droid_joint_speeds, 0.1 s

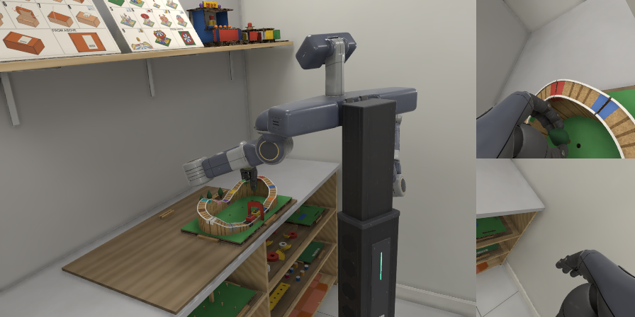R joints 88 29 -26 116 29 -104 -10, 299 -522 172, 0 0 -100, 83 -56 0, 96, tips 15 -12 123, 21 106 124, 4 106 125, -13 107 122, -28 104 102. L joints 38 70 -95 97 48 -56 39, 516 53 100, 0 -3 -100, -87 49 -1, 19, tips 15 -30 124, 23 -64 125, 6 -63 125, -10 -43 56, -22 -42 51. Torso joints 638. Base. Camera -918 854 725, 85 -44 -28, -47 -88 -8

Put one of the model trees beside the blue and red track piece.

[0.00, 0.00, 0.00, 0.01, 0.00, 0.00, 0.00, 0.00, 0.000, 0.000, 0.000, 0.000, 0.000, 0.000, 0.000, 0.000, 0.000, 0.000, 0.000, 0.000, 0.000, 0.000, 0.000, 0.04, -0.13, -0.09, -0.08, -0.08, 0.14, -0.07, 0.96, 0.000, 0.000, 0.000, 0.000, 0.000, 0.000, 0.000, 0.000, 0.000, 0.000, 0.000, 0.000, 0.000, 0.000, 0.000, 0.000, 0.000, 0.000, 0.00]
